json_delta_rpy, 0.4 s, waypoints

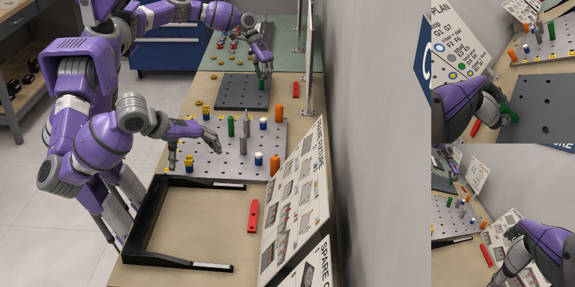R 388 -383 243, 14 10 -98, 81 56 17, 96, tips 15 -12 123, 21 106 124, 4 106 125, -13 107 122. L 500 457 63, -1 0 -100, -71 71 0, 15, tips 15 -31 124, 25 -61 126, 6 -61 125, -10 -40 64. Base. Camera 626 -1335 924, -15 82 -55, 99 15 -6

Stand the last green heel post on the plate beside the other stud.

{"right": {"thumb": {"thumb_x": -0.1, "thumb_y": 0.1, "thumb_z": 0.0}, "index": {"index_x": 0.0, "index_y": -0.1, "index_z": 0.1}, "middle": {"middle_x": 0.0, "middle_y": -0.1, "middle_z": 0.0}, "ring": {"ring_x": 0.0, "ring_y": -0.2, "ring_z": 0.1}}, "left": {"position": {"x": -0.4, "y": -1.4, "z": 33.1}, "rotation": {"roll": 0.0, "pitch": 0.0, "yaw": -0.3}, "grip": 0.00, "thumb": {"thumb_x": 1.1, "thumb_y": -10.5, "thumb_z": -2.8}, "index": {"index_x": -1.7, "index_y": 6.6, "index_z": -2.0}, "middle": {"middle_x": -0.2, "middle_y": 4.7, "middle_z": -1.9}, "ring": {"ring_x": 0.0, "ring_y": 0.0, "ring_z": -4.3}}, "base": {"forward": -0.2, "left": 0.1, "turn_left": 0.0}}
